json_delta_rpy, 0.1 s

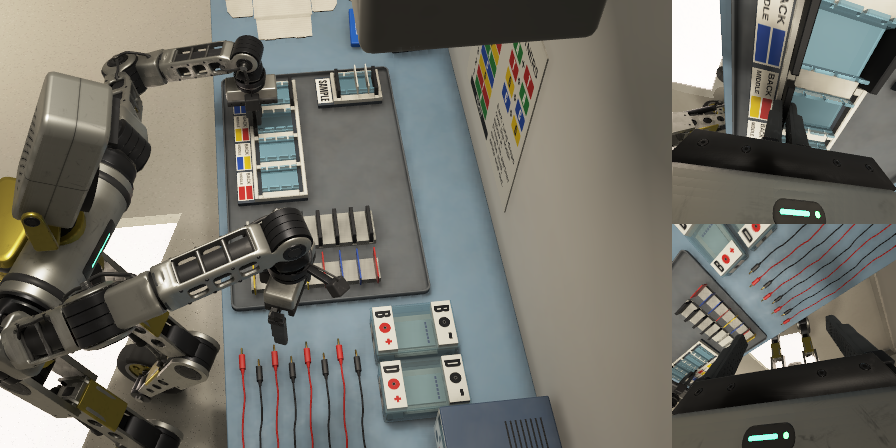R 490 -44 332, 0 0 -100, 0 -100 0, 110. L 194 540 47, 0 0 -100, 92 39 0, 7. Base. Camera 748 -671 1559, -16 54 -83, 96 29 0

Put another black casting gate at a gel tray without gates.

{"left": {"grip": 0.18}}
